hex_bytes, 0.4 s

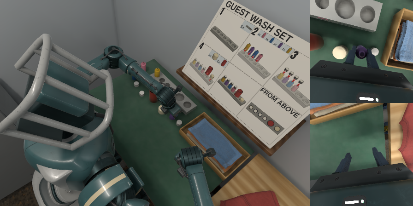R 161 817 261, 13 99 11, 61 0 -79, 64. L 126 886 584, 27 94 21, 61 0 -79, 30. Base. Camera 939, 3 81 59, 100 -4 0

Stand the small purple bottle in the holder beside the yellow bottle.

8008008008008008006A67FF7F5732800800800C3F800800800
